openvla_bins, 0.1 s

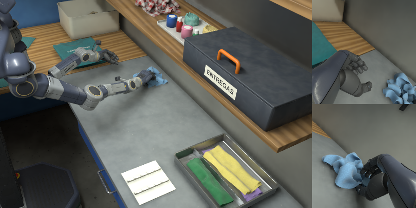R -52 -134 1955, 29 30 91, 43 -89 16, 29, tips 15 25 124, 21 69 125, 4 70 126, -12 70 122, -28 72 109. L -238 -258 1988, 79 45 41, 6 62 -78, 30, tips 15 -24 124, 21 -69 125, 4 -69 125, -12 -70 121, -27 -72 109. Base. Camera 1126, 4 -79 -62

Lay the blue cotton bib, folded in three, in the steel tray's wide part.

129 127 129 128 128 128 84 127 127 128 128 128 128 128 128 128 128 128 128 128 128 128 128 128 128 128 128 128 82 128 128 128 128 128 128 128 128 128 128 128 128 128 128 128 128 128 128
